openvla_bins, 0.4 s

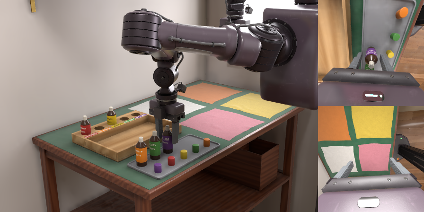R 289 -215 1627, 2 95 32, 75 20 -63, 110. L 27 101 1363, 3 95 32, 75 20 -64, 54. Base. Camera 598, -3 -94 -33

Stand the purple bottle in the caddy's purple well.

128 128 128 128 128 128 255 128 128 128 128 127 129 1 128 128 128
